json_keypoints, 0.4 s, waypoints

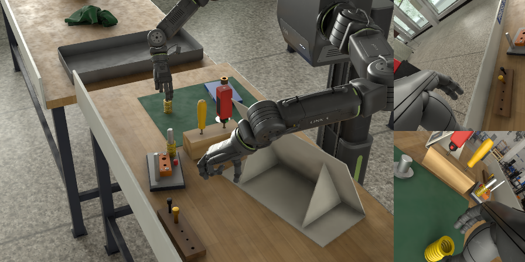R 453 -319 78, 0 3 -100, 8 100 3, 44, tips 13 11 105, 20 67 106, 6 68 106, -9 34 55, -18 33 50. L 523 446 296, -1 0 -100, -83 56 0, 56, tips 12 -5 105, 20 -74 106, 5 -74 106, -8 -34 56, -18 -33 50. Base. Camera 873 1370 1093, -25 -79 -56, -95 31 -1
{"right": {"points": [452.7, -322.7, 197.7, 450.3, -350.5, 76.7, 455.7, -287.2, 78.8], "thumb": [12.7, 11.2, 104.9], "index": [20.3, 67.4, 105.8], "middle": [5.7, 67.5, 105.7], "ring": [-8.5, 34.2, 55.4], "little": [-18.3, 32.9, 49.8]}, "left": {"points": [524.0, 446.4, 415.6, 491.8, 467.9, 295.8, 555.0, 424.9, 295.4], "thumb": [12.5, -4.8, 104.7], "index": [20.3, -74.0, 105.7], "middle": [5.4, -73.7, 105.8], "ring": [-8.1, -33.8, 55.5], "little": [-17.8, -33.1, 50.0]}, "base": [0.0, 0.0, 0.000]}

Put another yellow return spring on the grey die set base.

{"right": {"points": [453.7, -322.3, 167.4, 451.3, -350.2, 46.5, 456.6, -286.8, 48.5], "thumb": [12.8, 11.1, 104.9], "index": [20.3, 67.6, 105.8], "middle": [5.7, 67.1, 105.7], "ring": [-8.5, 34.3, 54.8], "little": [-18.1, 32.9, 49.9]}, "left": {"points": [524.0, 446.5, 415.6, 491.7, 468.0, 295.8, 555.0, 424.9, 295.4], "thumb": [12.2, -4.4, 104.7], "index": [20.3, -74.2, 105.7], "middle": [5.4, -74.3, 105.9], "ring": [-8.1, -33.8, 54.9], "little": [-17.4, -33.3, 50.0]}}
